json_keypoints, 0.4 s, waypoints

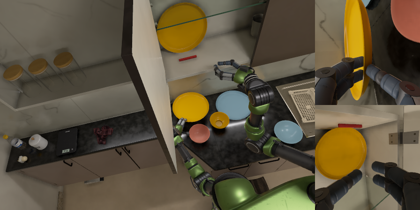R 614 125 722, 72 69 -8, -69 72 0, 15, tips 0 -17 146, 12 15 146, -12 15 147. L 683 317 131, 77 -50 -41, -34 23 -91, 0, tips 0 6 143, 12 -11 147, -12 -10 147. Base. Camera -32 356 1474, 56 8 -83, -12 -98 -18
{"right": {"points": [527.3, 41.8, 732.3, 625.6, 112.0, 722.3, 601.6, 137.1, 722.3], "thumb": [0.0, -16.8, 145.8], "index": [11.5, 14.9, 146.5], "middle": [-11.5, 15.0, 146.9]}, "left": {"points": [591.4, 376.5, 179.6, 680.0, 319.0, 121.7, 686.8, 314.5, 140.0], "thumb": [0.0, 5.5, 143.3], "index": [11.5, -10.5, 147.2], "middle": [-11.5, -9.7, 147.0]}, "base": [0.0, 0.0, 0.000]}

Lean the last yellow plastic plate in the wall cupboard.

{"right": {"points": [525.6, 37.7, 726.6, 624.7, 107.2, 716.8, 598.7, 134.2, 716.8], "thumb": [0.0, -18.8, 145.8], "index": [11.5, 17.9, 146.5], "middle": [-11.5, 18.0, 146.9]}, "left": {"points": [588.2, 372.1, 179.4, 678.2, 314.9, 123.5, 684.7, 310.6, 141.9], "thumb": [0.0, -12.6, 134.7], "index": [11.5, 15.5, 132.2], "middle": [-11.5, 13.6, 133.6]}, "base": [0.2, -0.4, 0.000]}
